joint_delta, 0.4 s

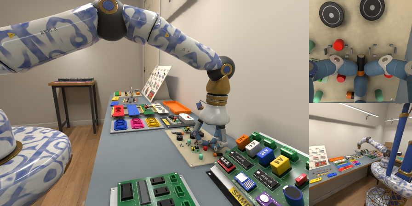R joints -15 59 -27 63 26 63 18, 663 12 7, 1 0 -100, 87 -50 1, 11, tips 0 -13 133, 12 8 133, -12 7 133. Torso joints 519. Base. Camera 378 -347 265, 23 94 -26, 97 -24 2

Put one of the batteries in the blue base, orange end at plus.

R500497500500499502500489t500502499i496497497m504498498 B500500500
